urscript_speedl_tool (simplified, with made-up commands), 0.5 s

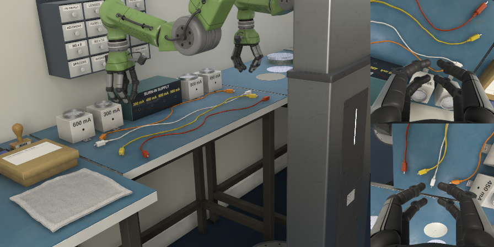R 211 380 1641, 0 100 0, -87 0 50, 24, tips 18 -21 147, 18 19 146, -18 19 146, -18 -19 146. L -214 368 1293, 0 100 0, -44 0 -90, 11, tips 18 16 145, 18 -10 144, -18 -10 144, -18 11 144. Base. Camera 1248, -2 34 94, 100 7 0

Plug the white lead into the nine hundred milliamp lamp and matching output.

right: speedl(in_tool([0.017, 0.015, 0.047, 0.00, 0.01, 0.46]), a=5)
right: rq_move(211)
right: set_thumb([0.000, 0.002, -0.001])
right: set_index([0.000, 0.001, 0.003])
right: set_middle([0.000, 0.001, 0.003])
right: set_ring([0.000, -0.001, 0.003])
left: speedl(in_tool([-0.044, 0.115, 0.058, -0.01, 0.00, -1.66]), a=5)
left: rq_move(210)
left: set_thumb([0.000, 0.000, 0.000])
left: set_index([0.000, 0.000, 0.000])
left: set_middle([0.000, 0.000, 0.000])
left: set_ring([0.000, 0.000, 0.000])
set_base([0.000, 0.000, 0.000])
